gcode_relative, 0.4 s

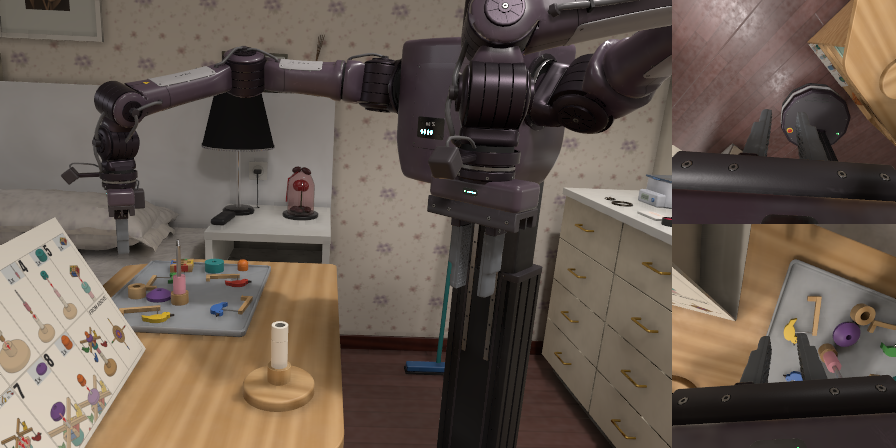R 569 -456 186, 0 0 -100, -34 -94 0, 28. L 458 279 308, 0 0 -100, 0 -100 0, 26. Base. Camera 976 590 520, -67 -70 -25, -73 68 4

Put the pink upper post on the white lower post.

T1 G91 G1 X-1.0 Y1.0 Z1.2
T2 G91 G1 X-1.2 Y1.1 Z0.2
M100 (base) -7.7 47.6 -8.9
